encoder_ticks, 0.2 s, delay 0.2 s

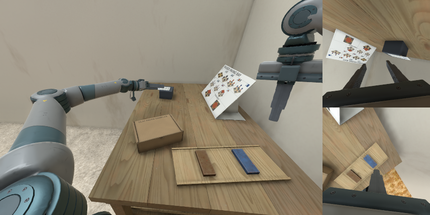R joints 124 17 -100 83 121 -103 78, 593 -73 248, -5 -16 -99, -23 -96 17, 0. L joints 97 74 -101 84 -29 18 -35, 797 517 150, 87 -43 -24, 29 85 -44, 76. Torso joints 535. Base. Head 34 31. Camera 143 63 465, 71 47 -52, 55 -83 0
3465,2243,906,2993,3422,871,2932,0,3155,2886,899,3001,1713,2257,1654,76,535,0,0,2048,2431,2397

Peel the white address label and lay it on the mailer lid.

3464,2243,906,2993,3422,871,2932,1,3060,2842,961,2889,1846,2142,1676,76,535,0,0,2048,2430,2397
